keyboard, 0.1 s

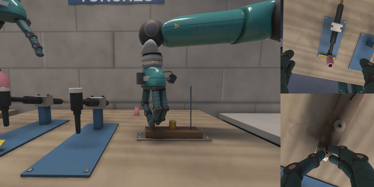R 35 103 315, 1 100 1, 46 0 -89, 6, tips 0 -12 145, 12 11 147, -12 10 147. L -385 -96 339, 0 100 0, 99 0 16, 126, tips 0 75 145, 12 -74 147, -12 -74 147. Base. Camera 161, 0 9 100, 100 0 0

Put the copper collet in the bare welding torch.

R> x6 thumb 0 2 0 index 0 -2 0 middle 0 -2 0
